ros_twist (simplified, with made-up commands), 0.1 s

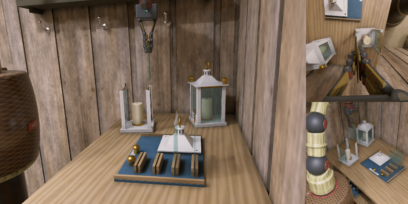R 615 256 360, -1 -1 -100, -100 7 1, 2. Base. Camera 636 -793 365, -1 97 -22, 100 0 -4

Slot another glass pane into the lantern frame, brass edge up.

twist: {linear: {x: -0.003, y: 0.024, z: -0.036}, angular: {x: 0.00, y: 0.00, z: 0.00}}
gripper: {position: 0.000}
cmd_vel: {linear: {x: 0.000, y: 0.000}, angular: {z: 0.00}}
